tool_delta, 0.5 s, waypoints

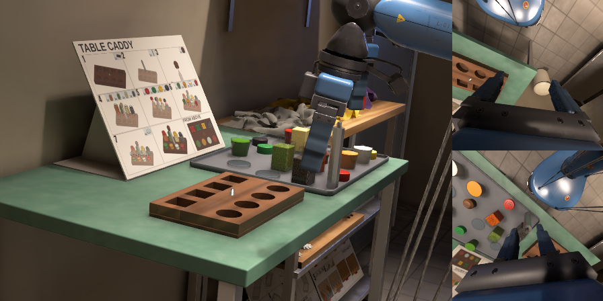R 272 234 1523, 0 100 0, 38 0 -93, 37. L 150 248 1082, -17 99 3, -19 0 -98, 94. Base. Camera 422, 2 23 97, 100 -8 0

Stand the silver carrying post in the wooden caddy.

R502498500500499501500 L501497500500499501500 B514533493
